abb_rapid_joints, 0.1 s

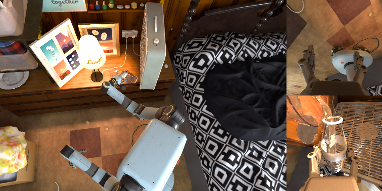R joints 43 1 71 -72 -102 -16, 555 -465 679, -16 -93 -32, 8 -33 94, 58. L joints 27 0 92 0 -115 0, 469 241 508, -16 0 -99, 0 -100 0, 104. Torso joints 200. Camera 124 183 1942, 16 -41 -90, -83 -55 10
T_ROB_R: MoveAbsJ [42.7,1.2,71.4,-72.1,-102.3,-15.8], vmax, fine, tool0;
T_ROB_R: g_MoveTo 58.1;
T_ROB_L: MoveAbsJ [27.0,0.0,91.7,0.0,-115.2,0.1], vmax, fine, tool0;
T_ROB_L: g_MoveTo 104.0;
Set_torso [200.5];

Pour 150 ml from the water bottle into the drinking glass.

T_ROB_R: MoveAbsJ [42.3,1.2,72.2,-71.7,-102.1,-15.0], vmax, fine, tool0;
T_ROB_R: g_MoveTo 57.0;
